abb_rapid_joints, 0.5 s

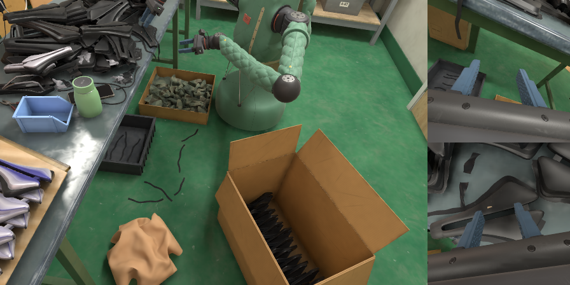R joints 131 42 -119 119 -101 74 -89, 754 -175 797, 57 -14 -81, -25 -97 -1, 50. L joints 87 42 -96 141 9 -58 92, 612 -53 682, 72 -63 -28, -63 -77 13, 60. Torso joints 254. Camera 1424 1137 1506, -47 -49 -73, -78 62 9
T_ROB_R: MoveAbsJ [130.8,42.2,-118.9,119.3,-101.0,74.1,-89.4], vmax, fine, tool0;
T_ROB_R: g_MoveTo 49.7;
T_ROB_L: MoveAbsJ [87.0,42.0,-95.8,140.5,9.2,-57.9,91.6], vmax, fine, tool0;
T_ROB_L: g_MoveTo 60.1;
Set_torso [253.7];

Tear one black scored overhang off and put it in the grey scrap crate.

T_ROB_R: MoveAbsJ [130.4,42.2,-119.0,119.3,-101.3,73.9,-89.7], vmax, fine, tool0;
